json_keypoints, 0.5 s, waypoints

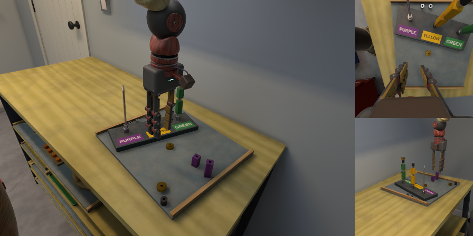R 515 -280 149, 0 1 -100, 97 -24 0, 37. Base. Camera 107 -547 496, 74 40 -54, 51 -85 8
{"arm": {"points": [514.2, -280.6, 269.2, 486.8, -272.8, 149.2, 542.4, -286.6, 149.3]}, "base": [0.0, 0.0, 0.000]}

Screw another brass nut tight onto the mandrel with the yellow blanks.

{"arm": {"points": [431.2, -345.2, 185.5, 406.5, -330.6, 65.5, 456.2, -359.1, 65.5]}, "base": [0.1, 0.0, 0.000]}
